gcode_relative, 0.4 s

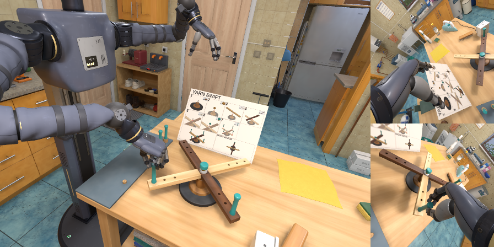R 486 -159 186, 0 0 -100, 87 50 0, 13, tips 15 32 124, 24 60 126, 6 59 125, -10 43 56, -22 42 51. L 477 262 479, 0 0 -100, -100 0 0, 96, tips 15 12 123, 21 -106 124, 4 -106 125, -13 -107 122, -28 -104 102. Base. Camera 752 -606 648, -31 81 -50, 91 40 8

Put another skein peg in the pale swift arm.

T1 G91 G1 X-0.1 Y-0.1 Z-1.4 A0.0 B0.0 C0.0 S0.0
T1 M100 (thumb) -1.3 -12.0 4.1
T1 M100 (index) 1.6 7.1 2.8
T1 M100 (middle) 0.3 5.0 2.5
